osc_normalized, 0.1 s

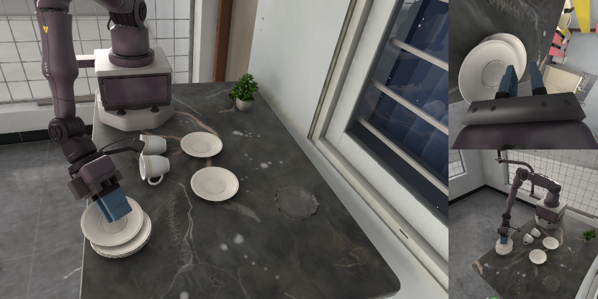R 485 -89 824, 64 37 -68, 58 34 74, 25. Camera 911 -66 1302, -73 31 -61, 33 94 9

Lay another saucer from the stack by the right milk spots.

[-0.108, -0.059, 0.010, 0.021, -0.039, 0.001, 0.47]
